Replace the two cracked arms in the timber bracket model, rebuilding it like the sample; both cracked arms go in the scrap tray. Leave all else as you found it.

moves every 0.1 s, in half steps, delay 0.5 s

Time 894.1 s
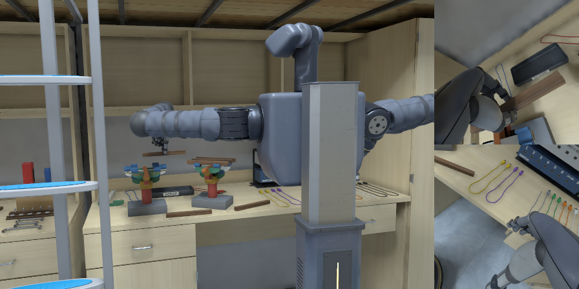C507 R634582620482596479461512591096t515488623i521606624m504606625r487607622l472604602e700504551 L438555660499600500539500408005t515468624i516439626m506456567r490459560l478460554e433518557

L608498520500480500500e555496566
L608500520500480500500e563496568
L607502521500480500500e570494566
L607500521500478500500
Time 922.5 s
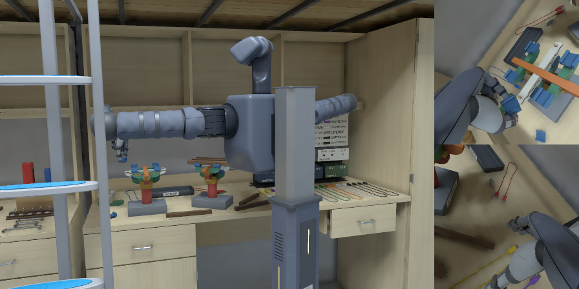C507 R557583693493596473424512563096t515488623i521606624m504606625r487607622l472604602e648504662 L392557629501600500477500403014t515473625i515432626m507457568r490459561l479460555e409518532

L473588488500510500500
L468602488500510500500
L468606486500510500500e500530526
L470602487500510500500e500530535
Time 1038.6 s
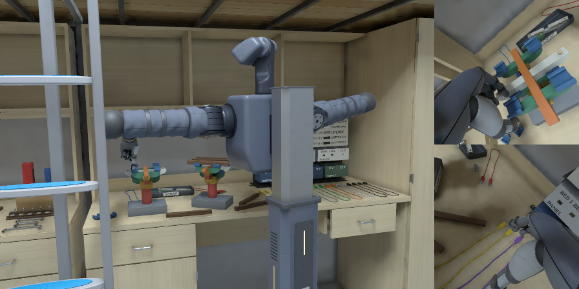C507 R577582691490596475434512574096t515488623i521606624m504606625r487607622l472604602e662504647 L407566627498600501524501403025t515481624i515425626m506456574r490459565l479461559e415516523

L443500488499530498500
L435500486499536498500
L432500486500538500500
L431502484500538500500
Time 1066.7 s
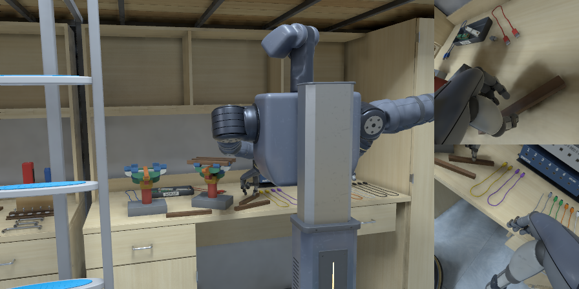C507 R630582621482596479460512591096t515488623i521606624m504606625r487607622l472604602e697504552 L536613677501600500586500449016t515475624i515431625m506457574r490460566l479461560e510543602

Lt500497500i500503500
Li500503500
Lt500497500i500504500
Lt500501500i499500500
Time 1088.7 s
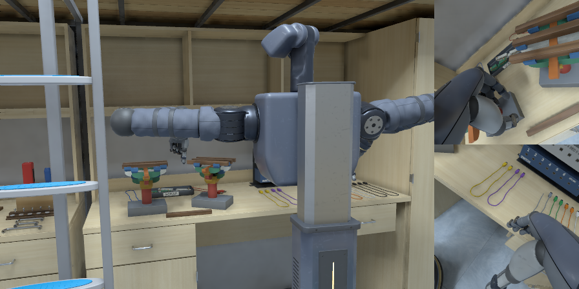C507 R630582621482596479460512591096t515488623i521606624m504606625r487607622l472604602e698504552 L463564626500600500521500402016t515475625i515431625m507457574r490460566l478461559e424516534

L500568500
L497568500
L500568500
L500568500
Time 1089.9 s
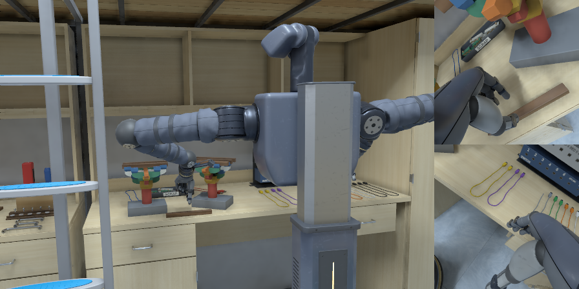C507 R630582621482596479460512591096t515488623i521606624m504606625r487607622l472604602e697504552 L465607626500600500521500402016t515475625i515431625m507457574r490460566l478461559e425526542

hold
L500506500
L501514498
L500524497
L500530497t500495500i500504500
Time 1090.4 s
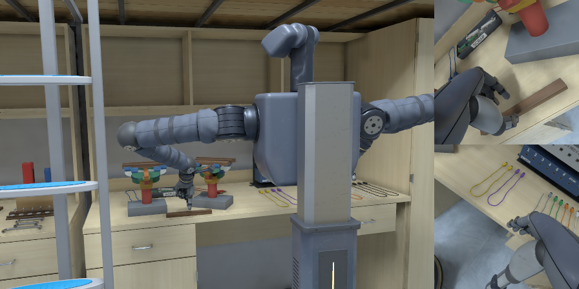C507 R630582621482596479460512591096t515488623i521606624m504606625r487607622l472604602e697504552 L465610625500600500521500402016t515475625i515431625m507457574r490460566l478461559e426527543

L501526498t500494500i500505500
L500518500i500505500
L500508500t500495500i500505500
L500502500t500495500i500505500
Lt500495500i501505500
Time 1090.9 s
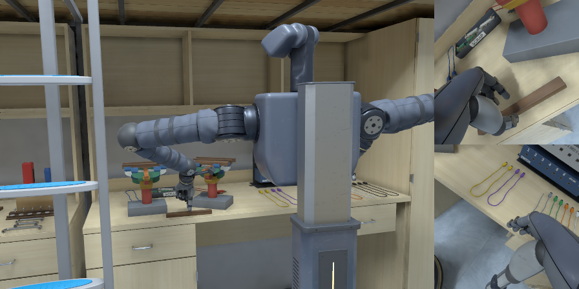C507 R630582621482596479460512591096t515488623i521606624m504606625r487607622l472604602e697504552 L465613625500600500521500402016t515475625i515431625m507457574r490460566l478461559e426528543

Lt500498499i500503499
Lt500495498i501506498m500500498r500500498l501500499
Lm500500497r500500497l501500497
Lt500493498i501507498
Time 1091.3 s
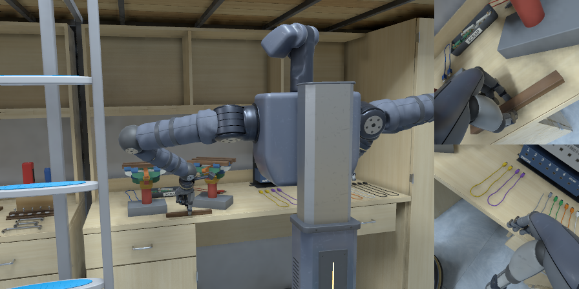C507 R630582621482596479460512591096t515488623i521606624m504606625r487607622l472604602e697504552 L465617625500600500521500402007t515469625i515436626m507457574r490460566l478461559e426530545

L500492500i501506499m500500497r500500497
L500482500m500500497r500500497l500499498
L500462500
L500442500
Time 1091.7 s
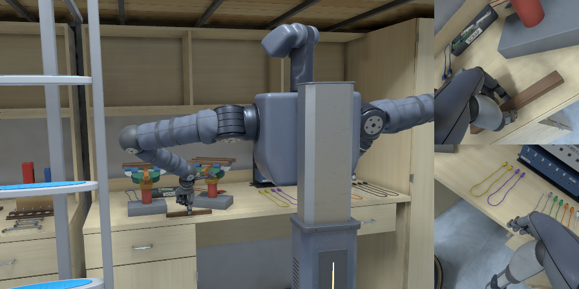C507 R630582621482596479460512591096t515488623i521606624m504606625r487607622l472604602e697504552 L465617625500600500521500402005t515468625i515438626m507457574r490460566l478461559e426530545

L500418500t501493499m500500498r500499499l500500499
L500402500
L501394498
L500390500e494466479
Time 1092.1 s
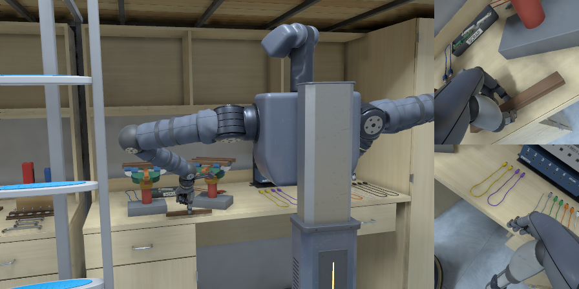C507 R630582621482596479460512591096t515488623i521606624m504606625r487607622l472604602e697504552 L465614625500600500521500402005t515467624i516438626m507456569r490460561l479460555e426528543

L500390500
L502390501
L500392500
L494396501
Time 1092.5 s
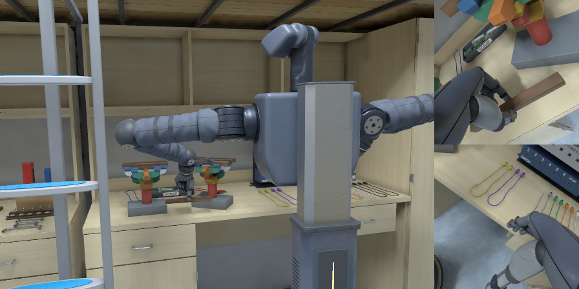C507 R630582621482596479460512591096t515488623i521606624m504606625r487607622l472604602e698504552 L465596625500600500521500402005t515467625i516438626m507456567r490459560l478460554e424522538

L475414502502500501500
L452436504506498502500
L422466506512498502500
L401486506514500502500
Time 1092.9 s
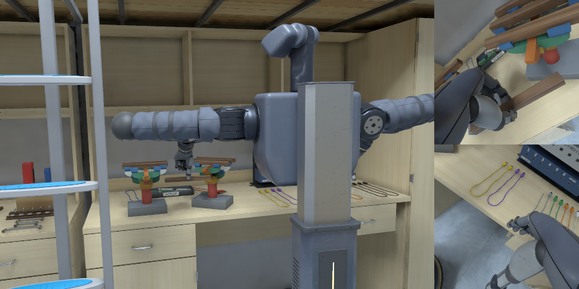C507 R630582621482596479460512591096t515488623i521606624m504606625r487607622l472604602e698504552 L465576625500600500521500402005t515467625i516438626m507456567r490459560l478460554e424518535

L390496507515500504500
L391498508515498504500
L394500508516498503500
L400500508515498504500
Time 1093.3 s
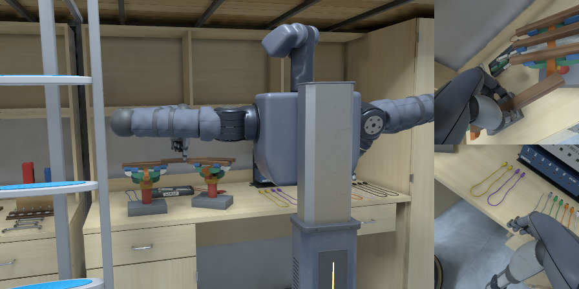C507 R630582621482596479460512591096t515488623i521606624m504606625r487607622l472604602e698504552 L460557626499600502522502402005t515467625i516438626m507456567r490459560l478460554e423515531

L422512506510498503500
L448524503509500502500t502494498
L475528502504500501500
L492522501
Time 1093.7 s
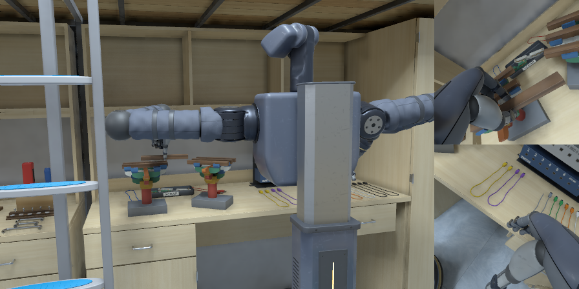C507 R630582621482596479460512591096t515488623i521606624m504606625r487607622l472604602e697504552 L438555628497599512522513403005t515467625i516438626m507456567r490459560l478460554e423517520

L500514500
hold
hold
hold
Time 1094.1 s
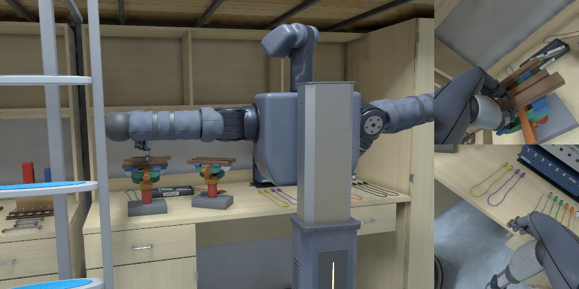C507 R630582621482596479460512591096t515488623i521606624m504606625r487607622l472604602e697504552 L420558629495598521522522405005t516467625i516438626m507456567r490459560l478460554e423517516

L501506496505504504500
L501512493509508505500
L498516493
L500514497
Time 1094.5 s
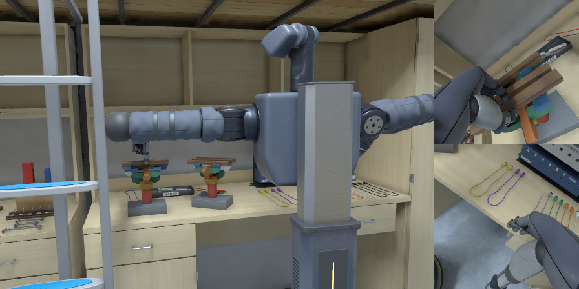C507 R630582621482596479460512591096t515488623i521606624m504606625r487607622l472604602e697504552 L419561629495598521522522405005t516467625i516438626m507456567r490459560l478460554e423517516

L501510498
L501504498497502500500
L499502502486500498500
L498502506474500494500
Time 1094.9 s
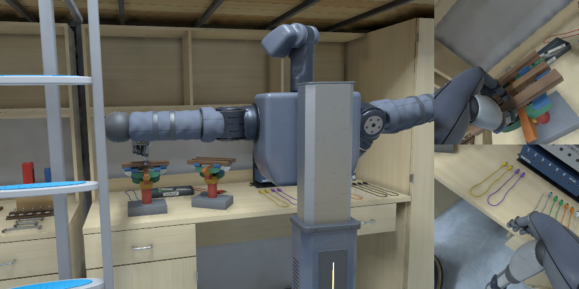C507 R630582621482596479460512591096t515488623i521606624m504606625r487607622l472604602e698504552 L419563629494597525519526405005t516467625i516438626m507456567r490459560l478460554e424517513

L498504512472500493500
L498506512475500495500
L501504506484500497500
hold
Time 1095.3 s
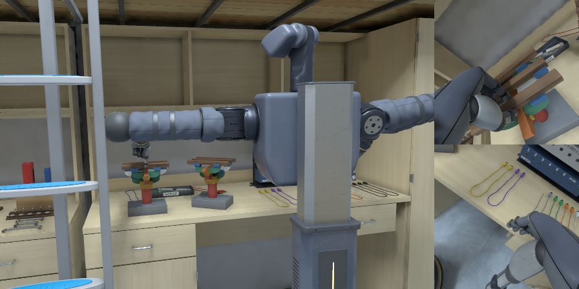C507 R630582621482596479460512591096t515488623i521606624m504606625r487607622l472604602e698504552 L419564628494598521518522404005t516467625i516438626m507456567r490459560l478460554e423518515

hold
hold
hold
Lt499496499i500505498
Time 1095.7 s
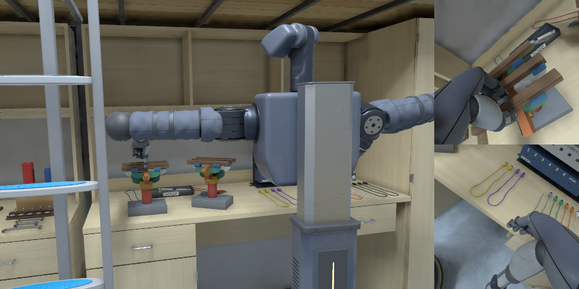C507 R630582621482596479460512591096t515488623i521606624m504606625r487607622l472604602e698504552 L419566630498600504519504402005t516467625i516438626m507456567r490459560l478460554e423517524

Lt500498500i500502500
Lt500501500i500499500
Lt500502500i500498500
Lt500503500i500497500
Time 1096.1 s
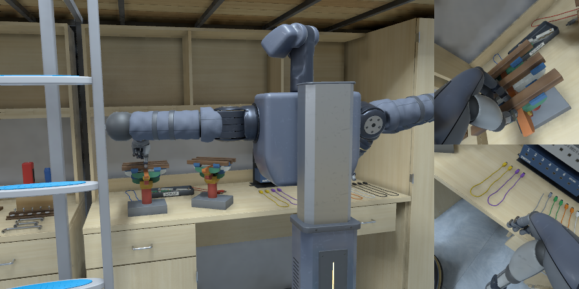C507 R630582621482596479460512591096t515488623i521606624m504606625r487607622l472604602e697504552 L419566629498600504519504402005t516467625i516438626m507456567r490459560l478460554e423517524

Lt501504500i500496500
Lt500503500i500496500m500500501r500500501l500500501
Li500498500m500501503r500500502l500500502
Li500500499m500501504r500501504
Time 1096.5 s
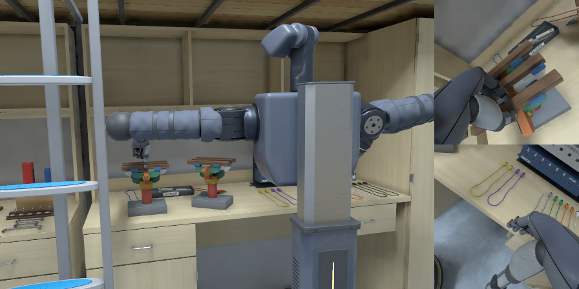C507 R630582621482596479460512591096t515488623i521606624m504606625r487607622l472604602e698504552 L419566629498600504519504402007t516469625i515437626m507456567r490459560l478460554e423517524

Lr500501504l500500502
L500498500t499503500i499498500m499500502
L500490500m499500502r500500502l500500502
L500480500
